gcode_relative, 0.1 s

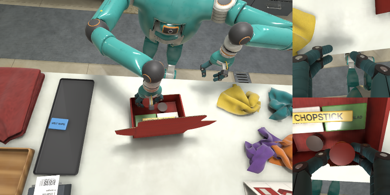R 585 -28 84, 1 1 -100, 28 -96 -1, 33, tips 0 -25 145, 12 25 146, -12 24 146. L 416 226 136, 5 0 -100, -1 -100 0, 34, tips 0 26 145, 12 -25 146, -12 -25 147. Base. Camera 883 -28 742, -44 -2 -90, -18 98 7

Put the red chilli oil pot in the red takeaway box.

T1 G91 G1 X0.1 Y-0.1 Z-12.9 A0.0 B0.0 C0.0 S17.8
